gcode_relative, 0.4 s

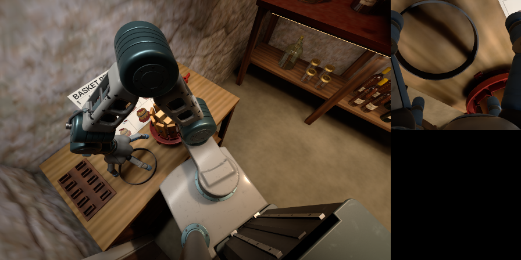R 329 237 95, 10 -17 -98, 38 -91 19, 160, tips 0 -98 154, 95 0 155, 0 95 156, -95 0 155. Base. Camera -5 129 739, 40 -25 -88, -52 -85 0

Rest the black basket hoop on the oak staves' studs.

G91 G1 X-19.1 Y7.9 Z-28.5 A7.3 B4.4 C-11.2 S160.4
